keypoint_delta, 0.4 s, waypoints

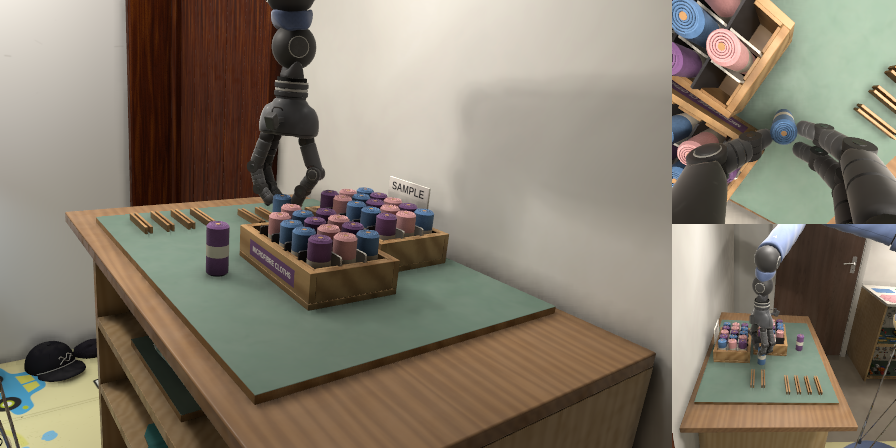R -76 247 1026, -1 100 -1, -92 0 40, 27, tips 0 -26 177, 15 25 178, -15 23 178. Base. Camera 339, 2 28 96, 100 -8 0

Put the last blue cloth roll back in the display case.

R500501499496499502504499498t500499500i500501500m500492500 B500500500
